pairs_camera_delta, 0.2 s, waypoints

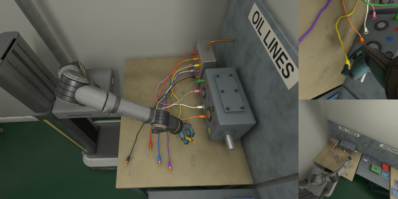R 182 181 749, 46 86 25, 60 -50 62, 3, tips 15 28 90, 15 49 92, 6 38 52. Base. Camera 810, -7 -54 -84

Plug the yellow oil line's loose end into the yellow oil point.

position x=+10 y=-26 z=+19 rotation rx=-4.5 ry=-12.9 rz=-11.6 grip=-3 thumb thumb_x=+1 thumb_y=+9 thumb_z=-4 index index_x=+2 index_y=-9 index_z=-5 middle middle_x=+0 middle_y=+0 middle_z=+0 | base forward=+0 left=+0 turn_left=+0.0
